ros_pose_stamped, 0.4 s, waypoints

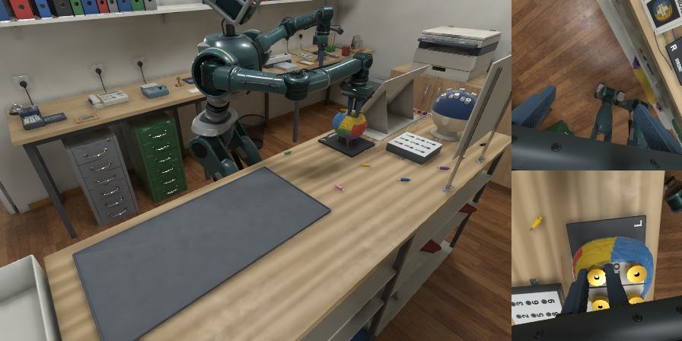R 563 -13 162, 1 0 -100, -90 44 -1, 23. L 368 331 284, 0 0 -100, 19 -98 0, 110. Base. Camera 541 -1210 642, -27 79 -56, 95 31 -2
right_pose: {position: {x: 0.5632, y: -0.0129, z: 0.1615}, orientation: {x: -0.529, y: 0.849, z: -0.004, w: 0.003}}
right_gripper: {position: 0.0226}
left_pose: {position: {x: 0.3679, y: 0.3312, z: 0.2838}, orientation: {x: -0.995, y: -0.095, z: -0.001, w: 0.000}}
left_gripper: {position: 0.1100}
base: {forward: 0.0000, left: 0.0000, turn_left: 0.000}

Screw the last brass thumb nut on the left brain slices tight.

right_pose: {position: {x: 0.5631, y: -0.0129, z: 0.1615}, orientation: {x: -0.528, y: 0.849, z: -0.005, w: 0.003}}
right_gripper: {position: 0.0326}
left_pose: {position: {x: 0.3679, y: 0.3311, z: 0.2840}, orientation: {x: -0.995, y: -0.095, z: -0.001, w: 0.000}}
base: {forward: 0.0000, left: -0.0002, turn_left: 0.000}
